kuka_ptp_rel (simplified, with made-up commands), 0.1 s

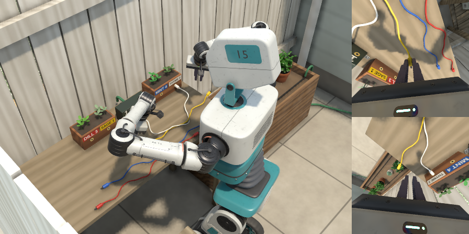R joints 113 62 -106 125 -97 96 -53, 419 -324 136, 21 -28 -94, 91 42 8, 14. L joints 107 33 -109 111 -99 88 -53, 477 184 95, 27 26 -93, -76 65 -4, 14. Torso joints 362. Base. Camera -405 1078 1511, 40 -57 -71, -83 -55 -2

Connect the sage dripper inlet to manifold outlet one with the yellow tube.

R: PTP_REL {A1 -0.83, A2 -0.40, A3 -0.60, A4 -0.43, A5 -0.23, A6 0.73, A7 2.93}
R: GRIP(28.0)
L: GRIP(0.3)
